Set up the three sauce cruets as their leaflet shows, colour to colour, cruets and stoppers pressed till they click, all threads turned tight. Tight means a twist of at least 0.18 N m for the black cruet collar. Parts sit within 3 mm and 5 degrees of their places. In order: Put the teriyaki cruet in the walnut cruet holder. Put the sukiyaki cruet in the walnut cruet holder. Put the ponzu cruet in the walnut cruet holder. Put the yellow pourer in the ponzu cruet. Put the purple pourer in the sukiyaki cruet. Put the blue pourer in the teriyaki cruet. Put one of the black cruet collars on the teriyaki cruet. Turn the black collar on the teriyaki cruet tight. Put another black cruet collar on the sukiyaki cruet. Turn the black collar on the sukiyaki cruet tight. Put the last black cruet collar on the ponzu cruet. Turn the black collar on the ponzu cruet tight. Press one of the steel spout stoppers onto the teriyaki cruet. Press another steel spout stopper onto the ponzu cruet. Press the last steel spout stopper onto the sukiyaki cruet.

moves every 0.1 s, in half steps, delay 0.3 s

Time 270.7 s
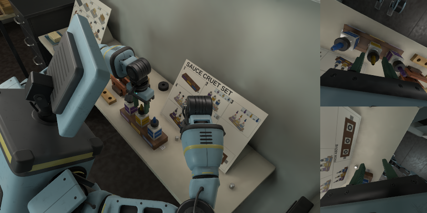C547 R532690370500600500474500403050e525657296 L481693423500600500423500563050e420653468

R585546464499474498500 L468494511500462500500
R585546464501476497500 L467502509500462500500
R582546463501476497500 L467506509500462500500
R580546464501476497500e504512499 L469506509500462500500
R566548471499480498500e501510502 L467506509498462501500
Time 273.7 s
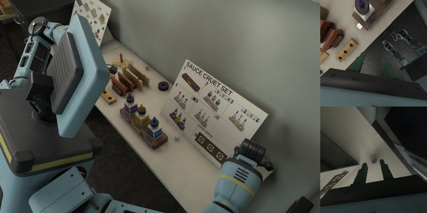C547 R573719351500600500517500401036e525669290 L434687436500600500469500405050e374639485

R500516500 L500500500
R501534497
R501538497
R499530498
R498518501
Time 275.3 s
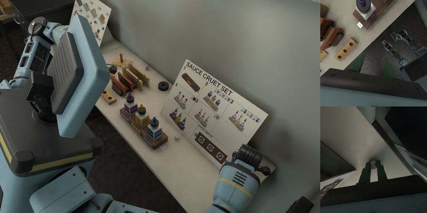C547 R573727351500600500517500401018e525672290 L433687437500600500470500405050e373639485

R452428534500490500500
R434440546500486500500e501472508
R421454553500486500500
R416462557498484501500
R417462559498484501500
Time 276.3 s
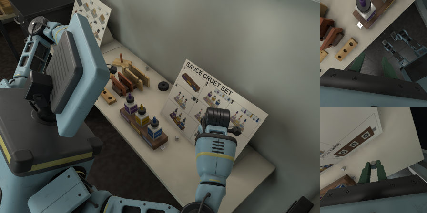C547 R544700372500600500536500407018e526663297 L433687437500600500470500405050e373638485

R417460559501482502500
R417462559500482500500
R419462558500484500500e488462568
R417462559500484500500e478444565
R419462558500484500500e474448566
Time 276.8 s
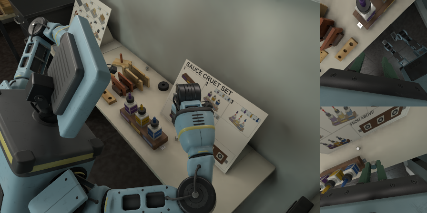C547 R521690388500600500550500414018e526655311 L433687437500600500470500405050e373639485

R422470555501486502500e474462566
R434482548501488502500
R461502528500492500500
R485518512
R498520501
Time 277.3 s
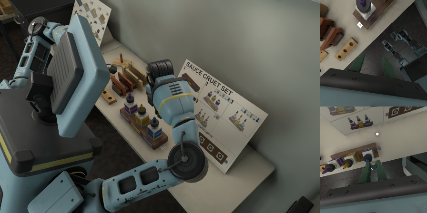C547 R499680404500600500562500422018e521644330 L433687437500600500470500405050e373639485

R502510499
R502504499
hold
hold
hold
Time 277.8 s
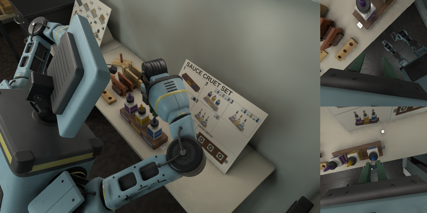C547 R496683406500600500564500423018e520644334 L433687437500600500470500405050e373639485

hold
R500512500
R501524502
R501532502
R500530500
R500528500
R500526500
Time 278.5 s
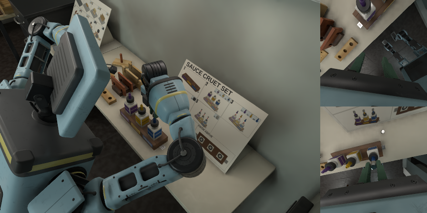C547 R496686406500600500564500423018e520645334 L433687437500600500470500405050e373639485

hold
hold
R500514500
R500506500
R500500500
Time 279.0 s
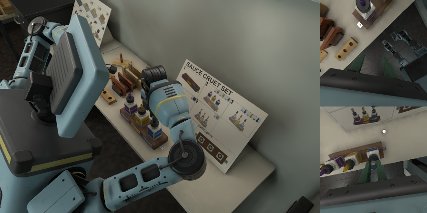C547 R496690407501600501564500423018e521648334 L433687436500600500470500405050e373639485

R500496500
hold
R500494500
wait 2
R500494500500500500516
hold
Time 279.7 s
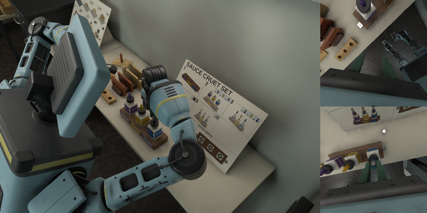C547 R496690407500600500564500423018e521648334 L433687437500600500470500405050e373639485

hold
hold
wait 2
R506480498500498500500 L485500518
R516460499500494500503 L468500536
R549468500500486500500e499488490 L453500552
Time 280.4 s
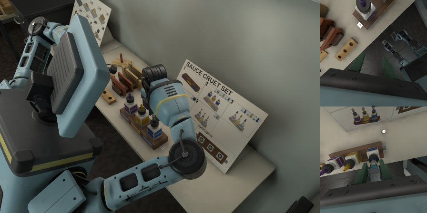C547 R496689407500600500564500423034e521647334 L433687437500600500470500405050e373639485

R581490501500476500500 L447500561
R597512500500472500500 L457500553
R590530498500472500500 L472500535
R569558497500480500500 L485500518
R540582501502488499500 L494500506
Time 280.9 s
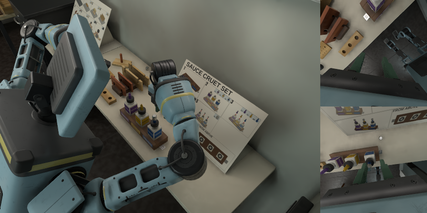C547 R506683406500600500572500430037e521646332 L424687447500600500470500405050e360645488

R517598500
R504598501e510538492
R500590500
R498574501
R498552501
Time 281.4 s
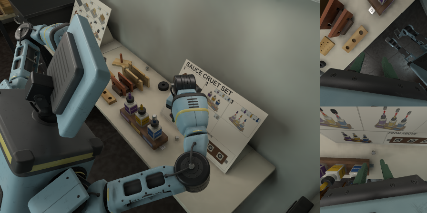C547 R522701406499600500582501443037e525657329 L420687452500600500470500405050e354648488

R501530502
R500516500
R500508500
hold
hold
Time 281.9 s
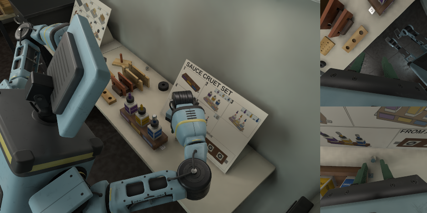C547 R521718406500600500582500443037e526665328 L420687452500600500470500405050e354648488

R500500500
hold
R500502500
R500516500
R499532503
R499536503
R499532503
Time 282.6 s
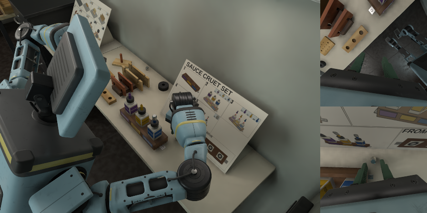C547 R521720406500600501582500443037e526665328 L420687452500600500470500405050e354648488

R500518500
hold
hold
R500500500500500500471
hold
